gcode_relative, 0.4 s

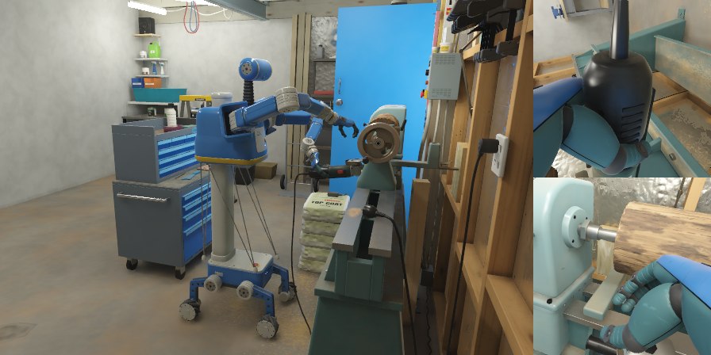R 595 85 1114, 14 58 -80, 99 -4 15, 30, tips 15 24 125, 21 69 125, 4 70 125. L 501 26 903, 81 -1 -58, 5 100 5, 36, tips 27 -25 123, 20 -75 126, 9 -78 125. Base. Camera 837 -1998 1373, -31 92 -24, 95 32 1

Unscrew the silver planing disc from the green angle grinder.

T1 G91 G1 X-21.6 Y-38.2 Z-30.1 A-18.6 B2.3 C-13.0 S30.3
T2 G91 G1 X0.0 Y0.0 Z0.0 A0.0 B0.0 C0.0 S21.2
